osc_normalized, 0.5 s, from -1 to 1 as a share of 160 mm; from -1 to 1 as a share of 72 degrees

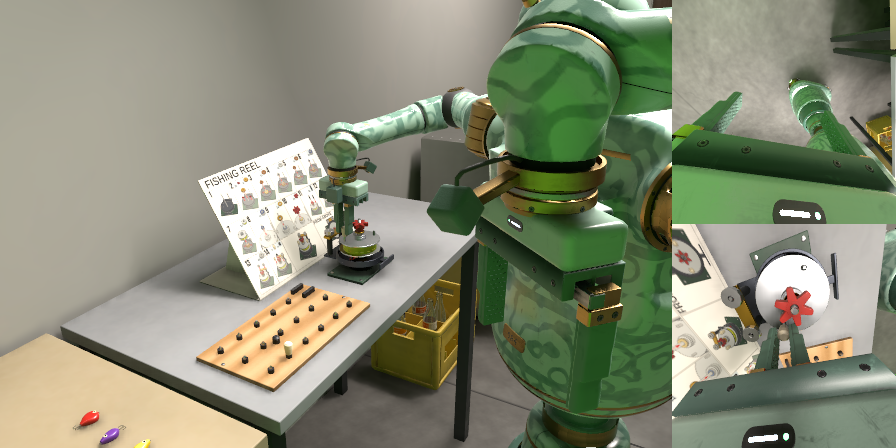R 258 -556 117, 1 0 -100, -59 81 -1, 15. L 390 372 401, 0 0 -100, 0 -100 0, 110. Base. Camera 639 707 670, -25 -89 -38, -96 29 -4

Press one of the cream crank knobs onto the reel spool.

[0.003, 0.004, -0.040, 0.000, 0.000, 0.000, 0.88, 0.000, 0.000, 0.000, 0.000, 0.000, 0.000, -1.00, 0.000, 0.000, 0.000]
